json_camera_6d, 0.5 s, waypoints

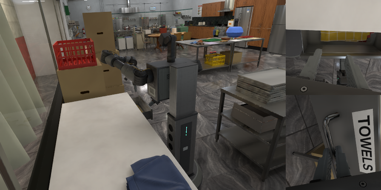R 67 118 1976, -74 67 0, -59 -64 -49, 10. L -74 -56 1757, 7 87 50, -17 -48 86, 44. Base. Camera 1604, -5 -92 -40
{"right": {"position": [0.067, 0.118, 1.976], "rotation": [0.331, 0.360, -0.872, -0.588, -0.644, -0.489], "gripper": 0.010}, "left": {"position": [-0.074, -0.056, 1.757], "rotation": [-0.983, 0.144, -0.112, -0.168, -0.480, 0.861], "gripper": 0.044}, "base": [0.000, 0.000, 0.000]}

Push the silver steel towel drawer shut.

{"right": {"position": [-0.017, 0.135, 1.951], "rotation": [0.329, 0.357, -0.874, -0.588, -0.647, -0.486], "gripper": 0.000}, "left": {"position": [-0.074, -0.056, 1.757], "rotation": [-0.983, 0.145, -0.112, -0.168, -0.480, 0.861], "gripper": 0.044}, "base": [0.000, 0.000, 0.000]}
